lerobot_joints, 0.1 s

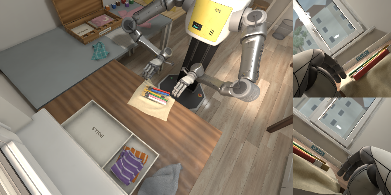R joints 49 45 -109 121 -42 -101 119, 517 -126 10, 71 0 -71, 71 0 71, 40, tips 14 23 134, 25 79 136, 7 78 135, -12 79 131. L joints 60 37 -121 122 -34 -112 126, 506 93 11, 71 0 -71, -71 0 -71, 40, tips 14 -23 135, 24 -79 135, 7 -79 136, -12 -80 132. Torso joints 678. Base. Camera 1082 261 774, -46 -31 -83, -63 77 6
{"right_j1.pos": 49.3, "right_j2.pos": 44.9, "right_j3.pos": -109.5, "right_j4.pos": 121.1, "right_j5.pos": -42.0, "right_j6.pos": -100.9, "right_j7.pos": 118.7, "right_grip.pos": 38, "right_thumb_x.pos": 14.0, "right_thumb_y.pos": 22.6, "right_thumb_z.pos": 134.0, "right_index_x.pos": 25.0, "right_index_y.pos": 79.0, "right_index_z.pos": 135.5, "right_middle_x.pos": 6.7, "right_middle_y.pos": 78.3, "right_middle_z.pos": 135.3, "right_ring_x.pos": -11.7, "right_ring_y.pos": 79.5, "right_ring_z.pos": 131.3, "left_j1.pos": 59.5, "left_j2.pos": 36.7, "left_j3.pos": -121.3, "left_j4.pos": 121.8, "left_j5.pos": -33.7, "left_j6.pos": -111.7, "left_j7.pos": 126.3, "left_grip.pos": 39, "left_thumb_x.pos": 13.9, "left_thumb_y.pos": -22.6, "left_thumb_z.pos": 134.5, "left_index_x.pos": 24.4, "left_index_y.pos": -79.1, "left_index_z.pos": 135.1, "left_middle_x.pos": 6.8, "left_middle_y.pos": -79.0, "left_middle_z.pos": 135.6, "left_ring_x.pos": -11.7, "left_ring_y.pos": -79.5, "left_ring_z.pos": 131.6, "t1.pos": 677.7, "forward.pos": 0.0, "left.pos": 0.0, "turn_left.pos": 0.0}

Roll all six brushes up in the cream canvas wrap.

{"right_j1.pos": 48.8, "right_j2.pos": 47.9, "right_j3.pos": -110.5, "right_j4.pos": 123.6, "right_j5.pos": -42.8, "right_j6.pos": -100.4, "right_j7.pos": 119.0, "right_grip.pos": 42, "right_thumb_x.pos": 14.0, "right_thumb_y.pos": 21.2, "right_thumb_z.pos": 134.0, "right_index_x.pos": 25.0, "right_index_y.pos": 81.0, "right_index_z.pos": 135.5, "right_middle_x.pos": 6.7, "right_middle_y.pos": 81.5, "right_middle_z.pos": 135.3, "right_ring_x.pos": -11.7, "right_ring_y.pos": 81.6, "right_ring_z.pos": 131.3, "left_j1.pos": 56.9, "left_j2.pos": 38.9, "left_j3.pos": -118.8, "left_j4.pos": 124.5, "left_j5.pos": -35.3, "left_j6.pos": -110.5, "left_j7.pos": 122.8, "left_grip.pos": 42, "left_thumb_x.pos": 13.4, "left_thumb_y.pos": -20.5, "left_thumb_z.pos": 134.5, "left_index_x.pos": 24.4, "left_index_y.pos": -81.2, "left_index_z.pos": 135.7, "left_middle_x.pos": 6.8, "left_middle_y.pos": -81.1, "left_middle_z.pos": 135.6, "left_ring_x.pos": -11.7, "left_ring_y.pos": -81.6, "left_ring_z.pos": 131.6, "t1.pos": 678.0, "forward.pos": 0.1, "left.pos": 0.1, "turn_left.pos": 0.0}
